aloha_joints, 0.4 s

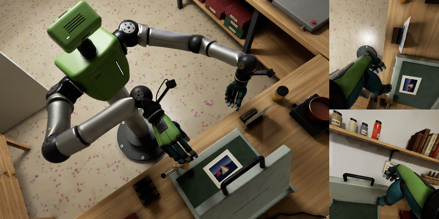R joints 118 24 -91 92 -137 85 -78, 671 -67 517, 66 11 -74, 69 -47 55, 67, tips 15 4 125, 21 86 126, 4 86 125, -12 86 122, -27 87 110. L joints 73 35 -40 64 74 -108 142, 673 265 254, 36 -74 -57, 35 -46 81, 48, tips 15 -15 124, 21 -79 125, 4 -79 125, -13 -79 122, -28 -81 110. Camera 788 -191 1199, -35 23 -91, 75 65 -13
[1.278, 0.611, -0.704, 1.126, 1.299, -1.877, 2.486, 0.50, 0.015, -0.015, 0.124, 0.021, -0.079, 0.125, 0.004, -0.079, 0.125, -0.013, -0.079, 0.122, -0.028, -0.081, 0.110, 2.067, 0.422, -1.586, 1.610, -2.392, 1.482, -1.354, 0.69, 0.015, 0.004, 0.125, 0.021, 0.086, 0.126, 0.004, 0.086, 0.125, -0.012, 0.086, 0.122, -0.027, 0.087, 0.110]

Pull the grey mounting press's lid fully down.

[1.352, 0.662, -0.710, 0.986, 1.333, -1.883, 2.278, 0.57, 0.015, -0.013, 0.124, 0.021, -0.082, 0.125, 0.004, -0.081, 0.125, -0.013, -0.081, 0.122, -0.028, -0.083, 0.110, 2.014, 0.162, -1.719, 1.208, -2.485, 1.324, -1.567, 0.57, 0.015, 0.010, 0.125, 0.021, 0.079, 0.126, 0.004, 0.080, 0.125, -0.012, 0.080, 0.122, -0.028, 0.082, 0.109]
